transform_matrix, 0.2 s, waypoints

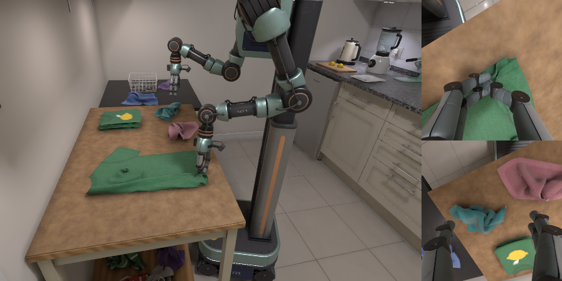R 429 -261 180, 0 0 -100, 0 100 0, 126, tips 0 -75 146, 12 74 147, -12 74 147. L 217 260 28, 5 20 -98, 23 95 21, 0, tips 0 -7 140, 12 -10 145, -12 -4 143. Base. Camera 135 1052 632, 5 -86 -50, -99 -9 5
right matrix: -1.000 0.000 0.002 0.429 0.000 1.000 0.001 -0.261 -0.002 0.001 -1.000 0.180; gripper: 0.126; thumb: 0.000 -0.075 0.146; index: 0.012 0.074 0.147; middle: -0.012 0.074 0.147
left matrix: -0.973 0.225 0.052 0.217 0.231 0.952 0.202 0.260 -0.004 0.208 -0.978 0.028; gripper: 0.000; thumb: 0.000 -0.007 0.140; index: 0.012 -0.010 0.145; middle: -0.012 -0.004 0.143
base: 0.000 0.000 0.000

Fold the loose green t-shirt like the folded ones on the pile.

right matrix: -1.000 0.000 0.003 0.429 0.000 1.000 0.001 -0.261 -0.003 0.001 -1.000 0.179
left matrix: -0.973 0.227 0.041 0.222 0.231 0.963 0.136 0.256 -0.009 0.142 -0.990 0.026; thumb: 0.000 -0.023 0.129; index: 0.012 0.007 0.137; middle: -0.012 0.009 0.138
